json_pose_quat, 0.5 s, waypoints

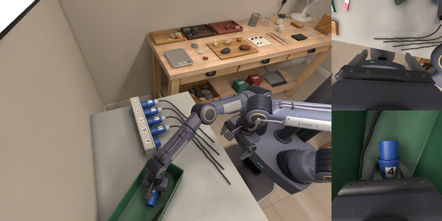R 714 -84 21, 14 18 -97, 78 -63 0, 62. L 375 -42 315, 0 0 -100, 0 -100 0, 110. Camera 765 100 906, -30 -55 -78, -89 45 2
{"right": {"position": [0.714, -0.084, 0.021], "rotation": [0.051, -0.897, -0.427, -0.104], "gripper": 0.062}, "left": {"position": [0.375, -0.042, 0.315], "rotation": [0.001, -1.000, 0.000, 0.001], "gripper": 0.110}}

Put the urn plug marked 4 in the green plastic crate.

{"right": {"position": [0.712, -0.087, 0.100], "rotation": [0.052, -0.899, -0.422, -0.103]}}
